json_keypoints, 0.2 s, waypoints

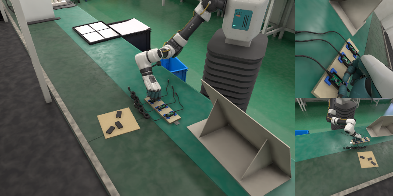R 517 -319 22, 21 -6 -98, 42 91 3, 1, tips 17 34 107, 19 57 108, 7 44 68, -10 41 61, -21 41 54. Base. Camera 1420 103 810, -71 -35 -61, -44 90 -1
{"arm": {"points": [492.7, -311.9, 138.9, 513.0, -328.8, 21.3, 521.9, -309.7, 22.0], "thumb": [17.3, 34.2, 107.0], "index": [18.8, 56.6, 107.6], "middle": [6.8, 43.9, 68.3], "ring": [-9.5, 41.0, 60.7], "little": [-21.4, 40.8, 54.5]}, "base": [0.0, 0.0, 0.000]}

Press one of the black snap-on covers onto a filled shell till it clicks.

{"arm": {"points": [494.1, -313.4, 147.0, 510.3, -337.5, 29.1, 526.6, -303.6, 30.4], "thumb": [16.8, 24.0, 105.9], "index": [17.2, 71.4, 107.3], "middle": [6.2, 43.6, 73.7], "ring": [-9.5, 38.5, 64.0], "little": [-21.3, 40.4, 55.7]}, "base": [-0.1, -0.2, 0.000]}
